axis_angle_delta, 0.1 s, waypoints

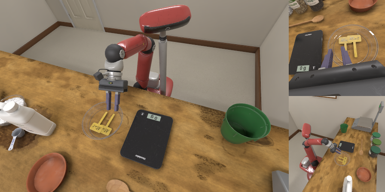R 453 108 1007, 71 14 -68, 17 -98 -3, 25. Camera 655 407 1499, -50 -32 -81, -40 91 -11

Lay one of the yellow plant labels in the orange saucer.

position: 1.6 -6.2 -1.6; rotation: -0.17 0.22 -0.96 10.1
